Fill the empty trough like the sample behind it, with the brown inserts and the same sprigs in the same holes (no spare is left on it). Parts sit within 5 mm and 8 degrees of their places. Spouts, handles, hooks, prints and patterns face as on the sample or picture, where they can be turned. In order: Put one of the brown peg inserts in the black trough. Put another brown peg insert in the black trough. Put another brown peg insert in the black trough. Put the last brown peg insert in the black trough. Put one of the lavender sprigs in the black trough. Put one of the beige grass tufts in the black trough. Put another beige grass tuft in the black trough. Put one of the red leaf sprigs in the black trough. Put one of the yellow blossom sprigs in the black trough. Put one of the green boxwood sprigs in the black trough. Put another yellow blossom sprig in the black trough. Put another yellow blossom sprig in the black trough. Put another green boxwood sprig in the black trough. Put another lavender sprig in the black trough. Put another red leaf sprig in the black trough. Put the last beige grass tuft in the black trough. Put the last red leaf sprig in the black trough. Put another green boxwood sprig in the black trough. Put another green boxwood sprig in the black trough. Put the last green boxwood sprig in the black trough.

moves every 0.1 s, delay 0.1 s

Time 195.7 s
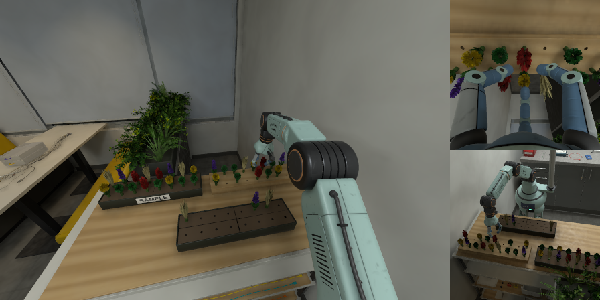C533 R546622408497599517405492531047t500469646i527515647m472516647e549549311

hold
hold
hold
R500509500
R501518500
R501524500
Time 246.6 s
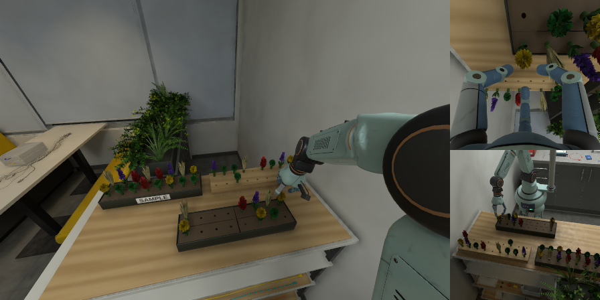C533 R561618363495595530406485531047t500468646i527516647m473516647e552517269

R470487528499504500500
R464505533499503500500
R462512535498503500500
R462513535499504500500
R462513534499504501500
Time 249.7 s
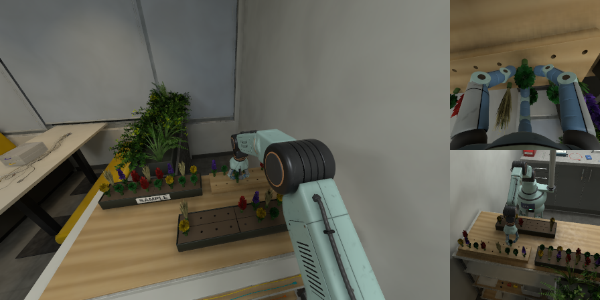C533 R516639402500597524412488547035t500474647i522513647m478513647e535547308

Rt500507497i490494496m510494496
hold
hold
R500492500i492496497
R500483500
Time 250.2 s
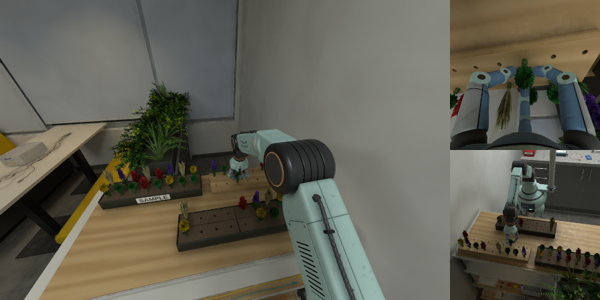C533 R516639402500597524412488547033t500475647i521511646m479512647e536547308

R500477499
R500474500t500504498i495498498m506497497
R500468500
R500462499t500504499
R501457493
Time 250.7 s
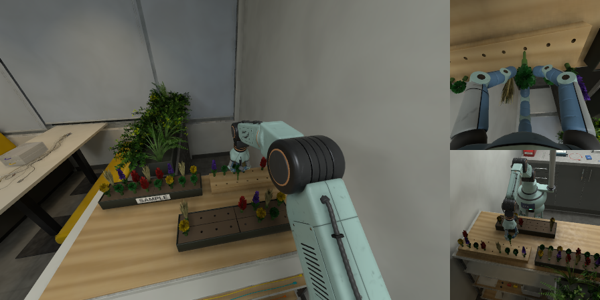C533 R516624402500597524412488547032t500475646i521512646m479512646e536543305

R501457485
R502466471
R503478458
R504485451
R504490449t500505498i493497497m507496497
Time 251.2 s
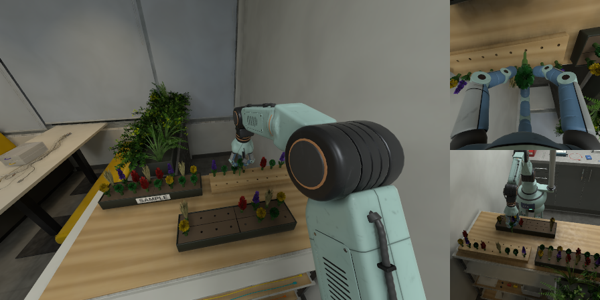C533 R518606387500597525412488547032t500475646i521512646m479512646e539531291

R503492449t500506498i492497497m508495497
R503492450499501500500
R504491450
R504492450
R503497450i493496497
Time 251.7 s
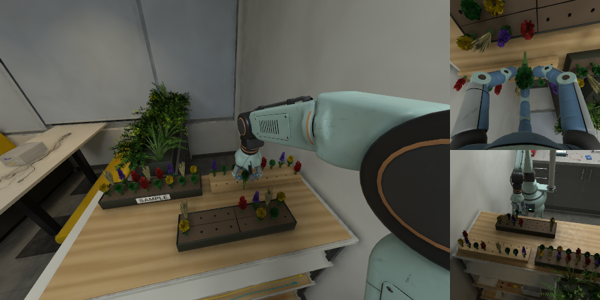C533 R520601359500597525413487547032t500476646i521512646m479512646e544517266

R503506453
R503523465
R502538479t500504498i494497498m507496497
R500542491t500503499i495498499m506497498
R500537498499500499500
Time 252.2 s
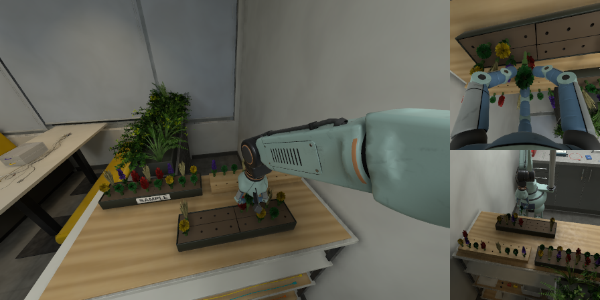C533 R521612341500597525413488547032t500476646i521511646m479512646e549513251

R500526500t500504499i494498498
R500517500i495498498
R500508500
hold
hold
